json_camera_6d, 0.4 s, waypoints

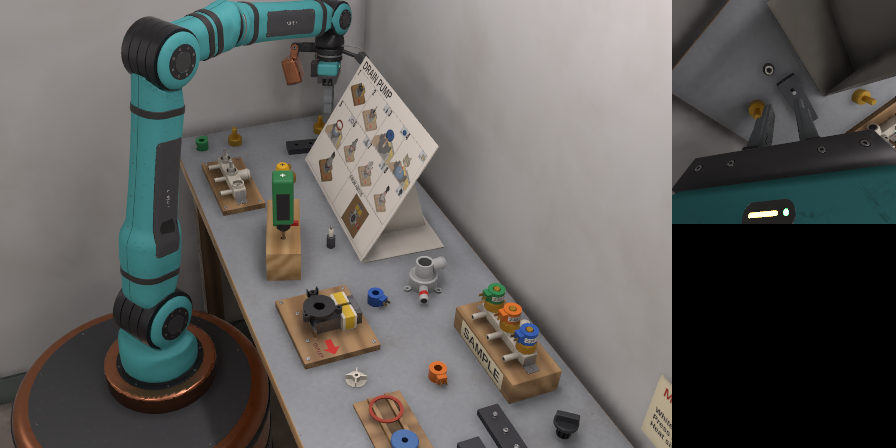R -19 -297 2071, -2 90 43, -10 43 -90, 28. Camera 1112, 2 -80 -60
{"arm": {"position": [-0.019, -0.297, 2.071], "rotation": [0.995, 0.064, -0.078, -0.098, 0.426, -0.899], "gripper": 0.028}}

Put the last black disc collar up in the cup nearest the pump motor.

{"arm": {"position": [0.022, -0.256, 2.103], "rotation": [0.970, 0.161, -0.183, -0.234, 0.398, -0.887], "gripper": 0.028}}
